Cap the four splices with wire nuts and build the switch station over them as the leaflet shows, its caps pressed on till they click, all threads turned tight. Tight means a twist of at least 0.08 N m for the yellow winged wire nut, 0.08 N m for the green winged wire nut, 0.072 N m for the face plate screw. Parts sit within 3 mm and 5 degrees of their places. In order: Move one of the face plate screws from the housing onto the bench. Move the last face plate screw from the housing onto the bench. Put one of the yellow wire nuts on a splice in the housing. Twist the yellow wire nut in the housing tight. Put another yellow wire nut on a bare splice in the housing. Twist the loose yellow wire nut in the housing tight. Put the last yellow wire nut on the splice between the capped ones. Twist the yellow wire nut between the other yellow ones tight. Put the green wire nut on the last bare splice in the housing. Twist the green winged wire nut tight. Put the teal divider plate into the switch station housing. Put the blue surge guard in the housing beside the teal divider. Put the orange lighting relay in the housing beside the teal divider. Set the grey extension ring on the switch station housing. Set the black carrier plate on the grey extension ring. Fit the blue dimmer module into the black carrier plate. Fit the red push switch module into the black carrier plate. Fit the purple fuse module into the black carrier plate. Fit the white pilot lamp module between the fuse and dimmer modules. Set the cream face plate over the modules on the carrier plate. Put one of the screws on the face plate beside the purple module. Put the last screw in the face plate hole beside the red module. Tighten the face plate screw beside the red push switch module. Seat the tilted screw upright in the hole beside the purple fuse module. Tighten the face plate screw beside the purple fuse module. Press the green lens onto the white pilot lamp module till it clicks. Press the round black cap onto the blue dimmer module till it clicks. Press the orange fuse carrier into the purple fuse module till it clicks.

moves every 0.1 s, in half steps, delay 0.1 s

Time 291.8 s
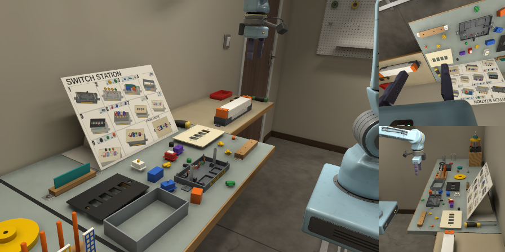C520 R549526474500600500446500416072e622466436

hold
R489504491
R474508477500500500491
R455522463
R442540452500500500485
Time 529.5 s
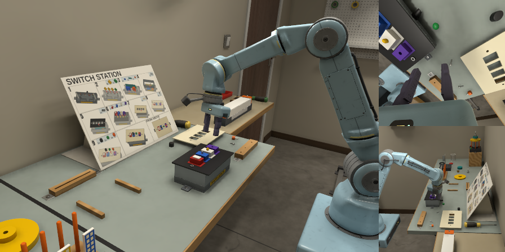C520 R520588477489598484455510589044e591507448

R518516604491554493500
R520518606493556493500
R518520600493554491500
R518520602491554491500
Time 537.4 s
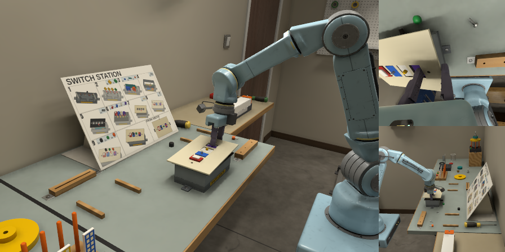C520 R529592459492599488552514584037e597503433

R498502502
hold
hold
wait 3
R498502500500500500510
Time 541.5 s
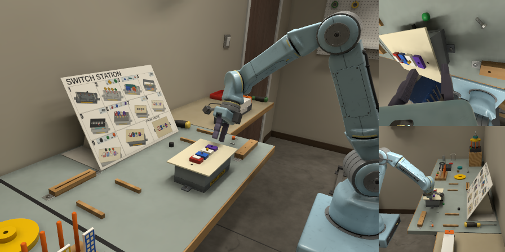C520 R530589462475588460546547575050e600502442

R486430479508486503500
R477420464513472507489
R467428448523458508500
R458440436529444511472
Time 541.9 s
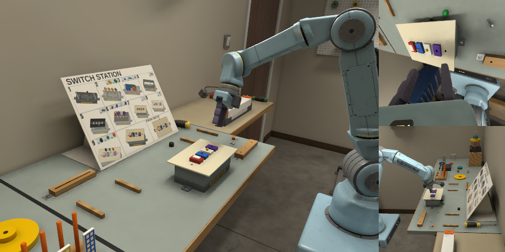C520 R526573455479591465528540587040e606500437

R453462429531434511500
R453478429531430509482
R453494427530428505500
R453506427530426503485
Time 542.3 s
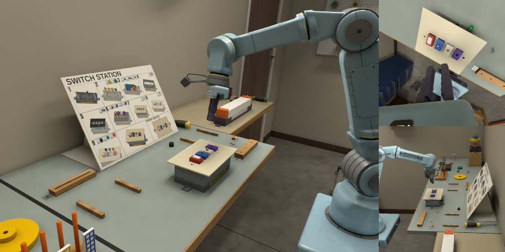C520 R516568439487597478477519596008e601501433

R453520429528426501500
R453532427524426498500
R456548433520434496500
R460564438519440494500
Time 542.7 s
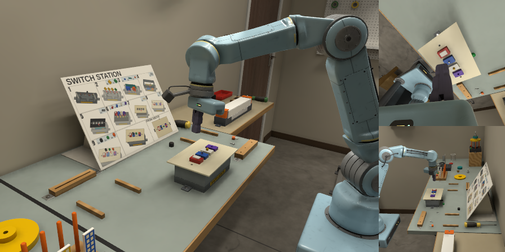C520 R506575424496600492431503572000e589507427

R467578450515454495500
R477586466508470497500
R488578481504484498500
R493564489
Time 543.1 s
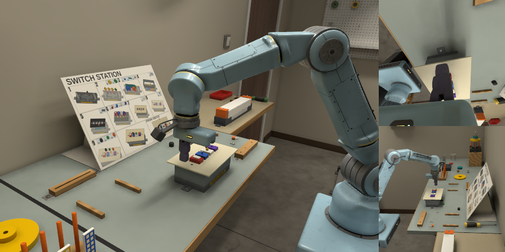C520 R501592416500600500415500552000e578513422

R498536496
hold
hold
hold
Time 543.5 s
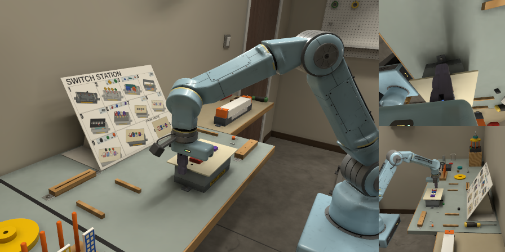C520 R501597415500600500415500552000e576515422

hold
R504500502
R508498505
R510498505
R510498505498500500500
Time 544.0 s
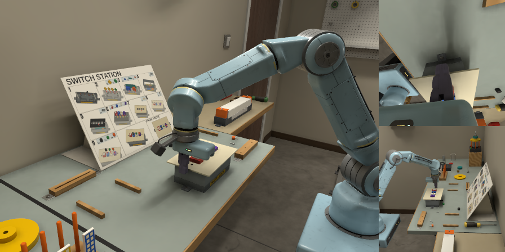C520 R502596416500600499415500552000e578514422

R506500503
hold
hold
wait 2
R498500496
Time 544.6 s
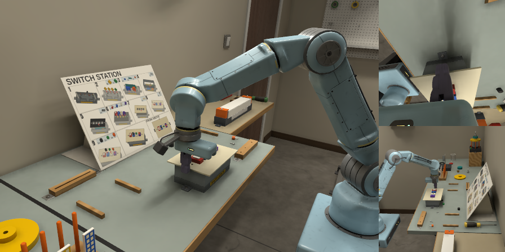C520 R503596416500600499415501552000e578513423

R495498493
R495492493
R498484496
R500478498
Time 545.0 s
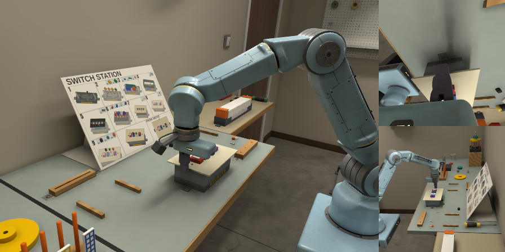C520 R502595415500600499415501552000e578513422

R500474500
R507472515500496500500
R519470534500490500516
R534472560500480500500
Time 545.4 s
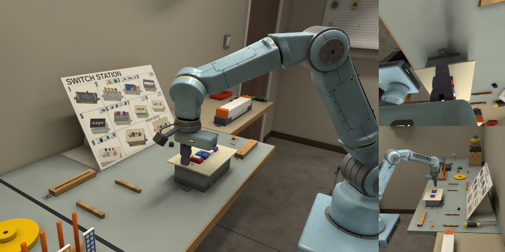C520 R504589419500600499413501549000e581511424

R544478579500470500500
R551486589500464500500
R552492588500462500500
R552496588500462500500
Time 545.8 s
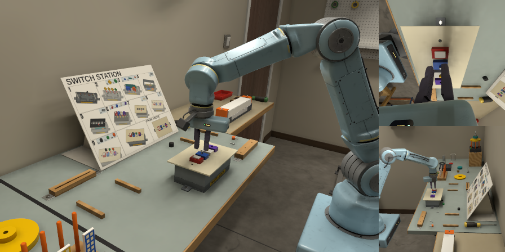C520 R514585437500600498403500526016e591505432

R551500589500462500500
R549504589500460498500
R551504589502460498500
R551508589500460500500
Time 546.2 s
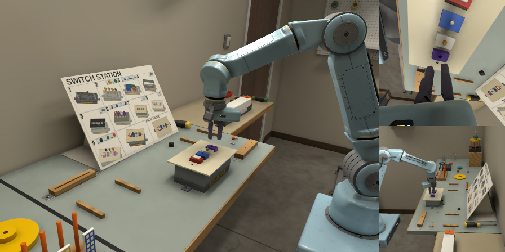C520 R525586456500600499400500496016e598502439

R552510588500460500500
R549516589500460500500
R550518587500460500500
R550524587500462500500
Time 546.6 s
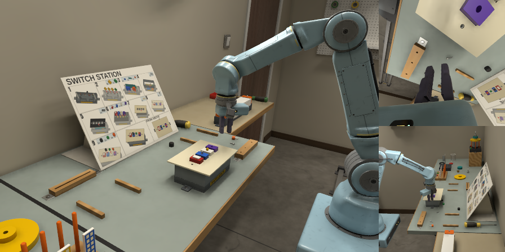C520 R536589476500600498406499467016e603502446

R548530583500464500500
R544540579502468500500
R541550572502472500500
R529554551500482500500
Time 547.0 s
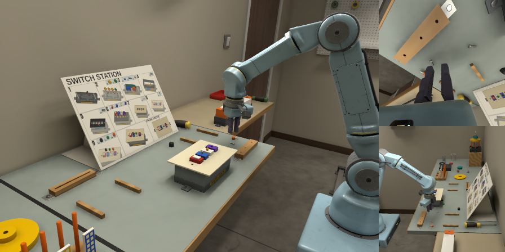C520 R545597493500600499416499445016e603503453

R517552530500492500500
R507532511
hold
hold
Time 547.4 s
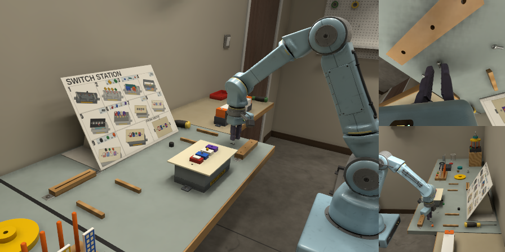C520 R548604497500600499419499442016e601505457

hold
hold
R498514502
R498526504500502500500
R498532504
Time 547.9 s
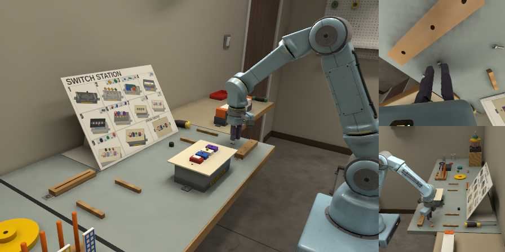C520 R548606497500600499418499442016e599506458

R498528504502502500500
R500518504
R504506504500502500484
hold
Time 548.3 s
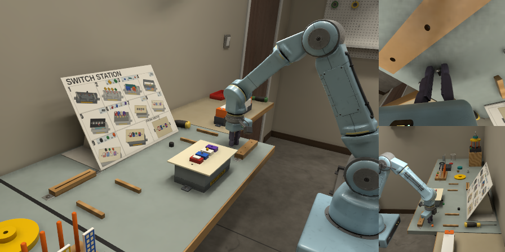C520 R547611498500600499418500443016e597507460

hold
hold
hold
hold
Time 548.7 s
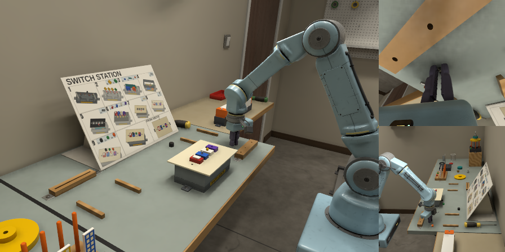C520 R548611498500600499417500444008e597507460

R500500500
R500492500
R500480500
R500458498
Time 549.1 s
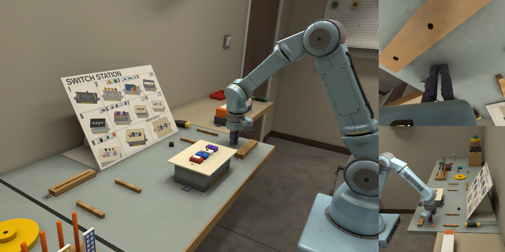C520 R548609498500600499417500444008e598507459

R502440496500498500500
R511418489496494496500
R522406480493488491500
R540412464486476483500
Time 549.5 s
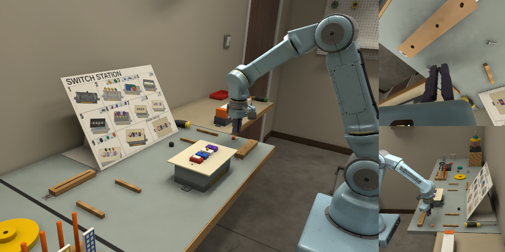C520 R550592496503600497420501440008e606502453

R553434447478464474500
R560486440473458471500
R562536440473460473500
R549576453478470480500
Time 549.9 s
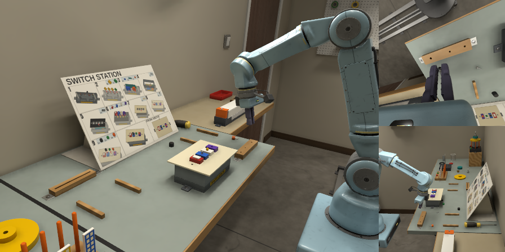C520 R563588484524596484440502420008e609500450

R531592469485480486500
R516588485
R507570493496498498500
R504538496
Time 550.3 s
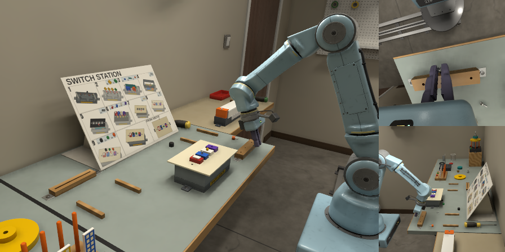C520 R567606480532592479448499415008e602504456

R500512500
hold
hold
hold
hold
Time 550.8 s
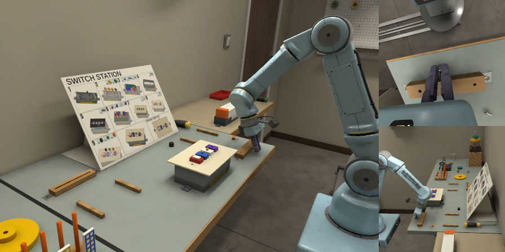C520 R567607480532592479447499415008e601505456

R493498505
R489498509502500502500
R489494507507500511500
R492490503512500519500
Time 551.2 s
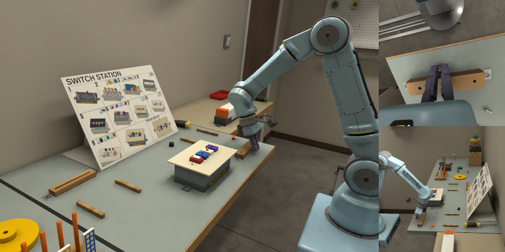C520 R566607481529594481447499415008e602504456

R491488505514500521500
R491490505514500521500
R489490507514500523500
R489490507516498524500
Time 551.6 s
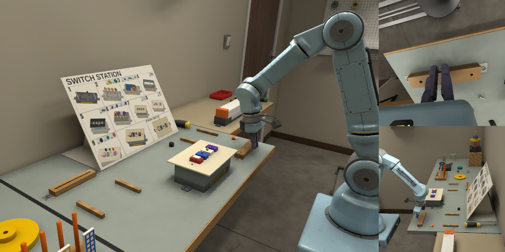C520 R564605482513599491447499415008e609501451

R489492507516498524500
R489494507514500521500
R493496505509500513500
R498498502
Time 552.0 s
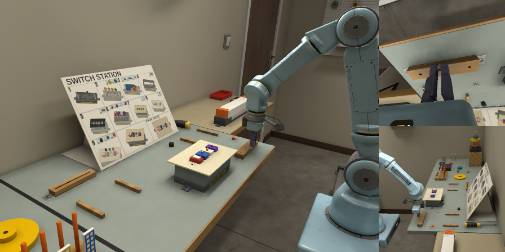C520 R562603483500600500448500415008e614499447

R502490498500500502500
R505480494500498502500
R491468485500486500500
R472462475500470498500
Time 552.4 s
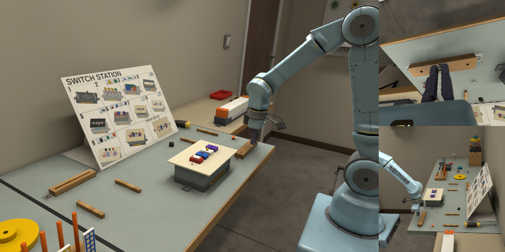C520 R562599481498600500452500412008e616498445

R451460463500446498500
R440462456500426500500
R434470451500418500500
R435474449500414500500
